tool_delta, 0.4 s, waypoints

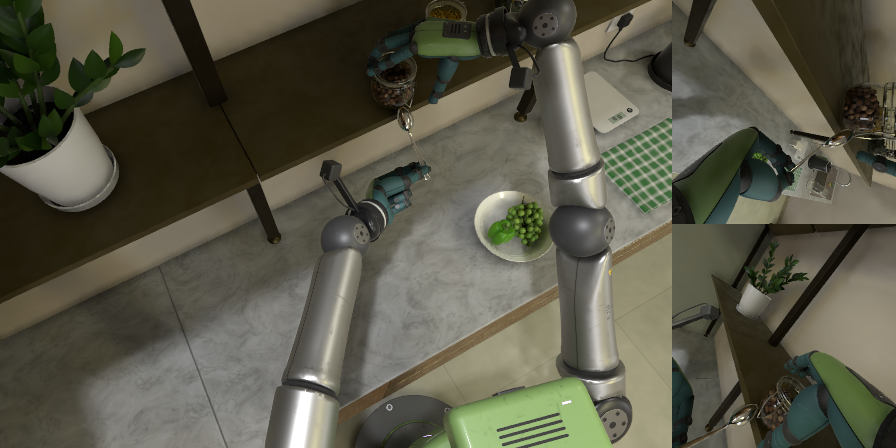R 83 586 538, -45 89 4, -87 -45 18, 96, tips 15 -12 123, 21 106 124, 4 106 125, -12 107 121, -28 104 102. L 116 699 438, 88 0 48, 31 -77 -56, 0, tips 16 -40 124, 24 -52 126, 7 -52 123, -10 -43 56, -22 -42 51. Camera 2173, -4 90 44, 100 5 0

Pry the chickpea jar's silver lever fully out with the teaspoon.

R493488482496499502500t500500500i500500500r500499500l500500500 L498493503507503506501t505466482i495518491m497517489r500500500l501501500
